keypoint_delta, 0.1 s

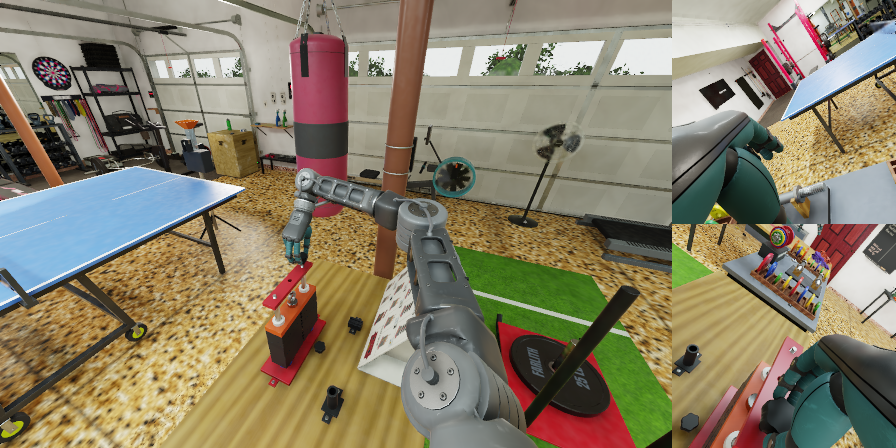R -105 460 606, 0 100 0, -42 0 -91, 33, tips 15 21 124, 24 68 126, 6 69 125, -11 43 56. L -367 436 -401, -39 92 4, 92 39 -8, 96, tips 15 12 123, 21 -106 124, 4 -106 125, -13 -107 122. Base. Head -85 30. Camera 803, 0 50 87, 100 0 0

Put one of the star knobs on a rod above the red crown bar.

R501506500493500487505500513t502517496i499489497m500494498r500499501 L500500500 B500500500 E501500
